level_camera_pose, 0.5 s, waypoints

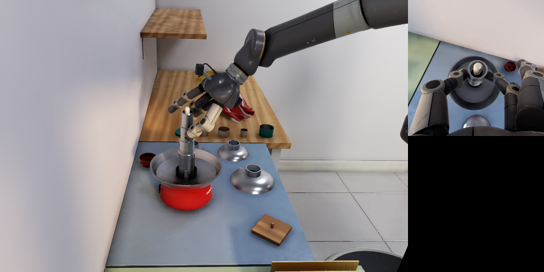R -26 404 827, -64 75 -17, -28 -2 96, 30, tips 0 -28 175, 30 95 176, 0 26 177, -30 95 176. Base. Camera 628, 2 46 89, 100 -4 0
R493601457436575483472498596030t500500500i500500500m500500500r500500500 B500500500

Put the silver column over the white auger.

R494603457436575483472498596016t500518493m500472489
